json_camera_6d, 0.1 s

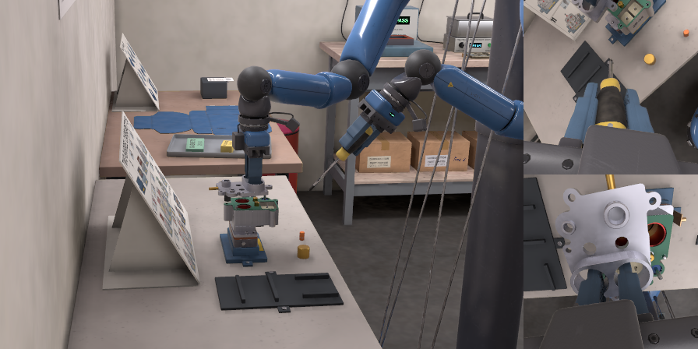R -19 15 1856, -2 95 30, -25 -29 92, 19. L 193 -64 1785, -66 73 21, 59 32 74, 29. Base. Camera 746, 2 -95 -30
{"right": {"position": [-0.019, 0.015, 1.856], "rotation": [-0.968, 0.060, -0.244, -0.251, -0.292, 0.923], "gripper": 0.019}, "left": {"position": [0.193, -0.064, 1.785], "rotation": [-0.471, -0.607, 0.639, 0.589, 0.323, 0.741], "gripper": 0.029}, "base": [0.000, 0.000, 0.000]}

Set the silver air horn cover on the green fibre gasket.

{"right": {"position": [-0.022, 0.013, 1.860], "rotation": [-0.760, 0.183, -0.624, -0.650, -0.238, 0.722], "gripper": 0.000}, "left": {"position": [0.194, -0.064, 1.785], "rotation": [-0.471, -0.608, 0.639, 0.589, 0.323, 0.741], "gripper": 0.000}, "base": [0.000, 0.000, 0.000]}
